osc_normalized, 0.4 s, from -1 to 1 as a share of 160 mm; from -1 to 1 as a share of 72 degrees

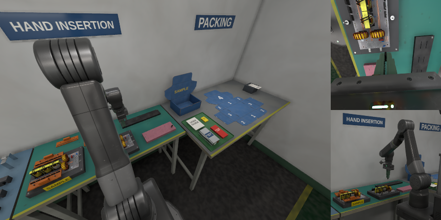R 513 -97 151, 0 0 -100, 100 -1 0, 4. Base. Camera -95 -45 701, 67 -41 -62, -52 -85 0

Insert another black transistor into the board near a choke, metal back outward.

[0.057, 0.388, -0.194, 0.000, 0.000, 0.000, 0.99, 0.000, 0.000, 0.000]
